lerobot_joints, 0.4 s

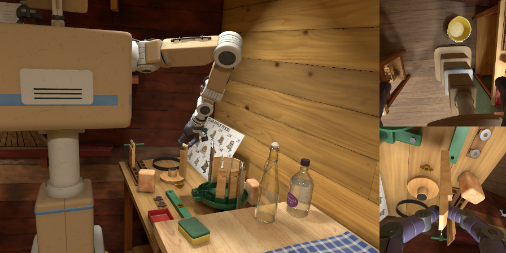R joints 70 131 -127 129 -15 -1 -35, 120 -486 1052, 46 14 -88, -27 96 2, 4, tips 0 -10 145, 0 10 146. L joints 157 -9 -146 70 -50 83 -105, 390 123 1451, 0 0 -100, 0 -100 0, 126, tips 0 75 146, 0 -74 147. Torso joints 719. Base. Camera -1060 -61 1476, 91 -34 -25, -33 -94 6
{"right_j1.pos": 70.4, "right_j2.pos": 131.0, "right_j3.pos": -126.6, "right_j4.pos": 128.8, "right_j5.pos": -15.4, "right_j6.pos": -1.3, "right_j7.pos": -34.7, "right_grip.pos": 3, "right_thumb_x.pos": 0.0, "right_thumb_y.pos": -9.9, "right_thumb_z.pos": 145.1, "right_index_x.pos": 0.0, "right_index_y.pos": 10.2, "right_index_z.pos": 145.9, "left_j1.pos": 156.6, "left_j2.pos": -9.0, "left_j3.pos": -146.5, "left_j4.pos": 70.4, "left_j5.pos": -49.8, "left_j6.pos": 82.6, "left_j7.pos": -105.4, "left_grip.pos": 100, "left_thumb_x.pos": 0.0, "left_thumb_y.pos": 74.6, "left_thumb_z.pos": 146.0, "left_index_x.pos": 0.0, "left_index_y.pos": -74.1, "left_index_z.pos": 146.5, "t1.pos": 718.7, "forward.pos": 0.0, "left.pos": 0.0, "turn_left.pos": 0.0}

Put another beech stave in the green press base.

{"right_j1.pos": 64.8, "right_j2.pos": 137.9, "right_j3.pos": -130.2, "right_j4.pos": 111.9, "right_j5.pos": -13.2, "right_j6.pos": 23.1, "right_j7.pos": -49.0, "right_grip.pos": 0, "right_thumb_x.pos": 0.0, "right_thumb_y.pos": 9.1, "right_thumb_z.pos": 134.8, "right_index_x.pos": 0.0, "right_index_y.pos": -18.7, "right_index_z.pos": 129.1, "left_j1.pos": 156.6, "left_j2.pos": -9.1, "left_j3.pos": -146.5, "left_j4.pos": 70.3, "left_j5.pos": -49.7, "left_j6.pos": 82.7, "left_j7.pos": -105.4, "left_grip.pos": 100, "left_thumb_x.pos": 0.0, "left_thumb_y.pos": 74.6, "left_thumb_z.pos": 146.0, "left_index_x.pos": 0.0, "left_index_y.pos": -74.1, "left_index_z.pos": 146.5, "t1.pos": 718.7, "forward.pos": 0.0, "left.pos": -0.1, "turn_left.pos": 0.0}
